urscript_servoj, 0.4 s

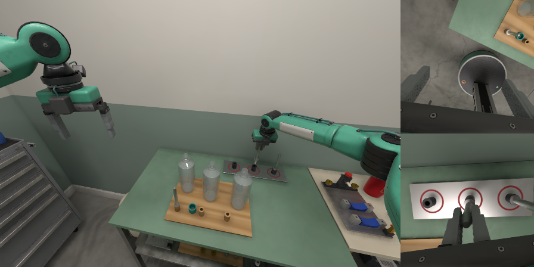R joints 92 39 -105 63 90 -65 -147, 796 -368 181, 26 -3 -96, -13 -99 -1, 14. L joints 117 53 -88 105 113 -107 57, 514 274 479, 0 0 -100, 0 -100 0, 110. Torso joints 672. Base. Camera 146 -5 704, 84 -5 -54, -6 -100 0
servoj([1.6061, 0.6741, -1.8409, 1.0913, 1.5682, -1.1281, -2.5618]) # right
rq_move(222) # right
servoj([2.0458, 0.9196, -1.5428, 1.8407, 1.9681, -1.8752, 0.9874]) # left
rq_move(0) # left
set_torso([0.672])
set_base([0.000, 0.000, 0.0000])

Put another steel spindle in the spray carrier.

servoj([1.5994, 0.6711, -1.8395, 1.0857, 1.5689, -1.1277, -2.5644]) # right
rq_move(255) # right
set_base([0.000, 0.000, 0.0002])
